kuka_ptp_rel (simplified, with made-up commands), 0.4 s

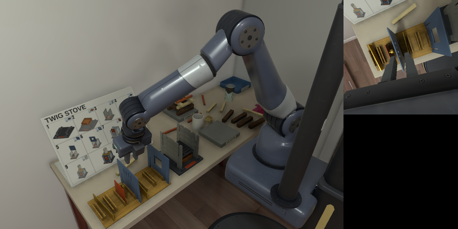R joints -65 42 76 -21 58 -101, 340 447 187, 31 -5 -95, -7 -100 3, 20. Torso joints 540. Base. Camera -210 749 748, 63 -56 -54, -66 -75 -1

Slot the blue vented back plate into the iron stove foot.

PTP_REL {A1 -0.19, A2 2.13, A3 -0.57, A4 -1.25, A5 -2.31, A6 -1.44}
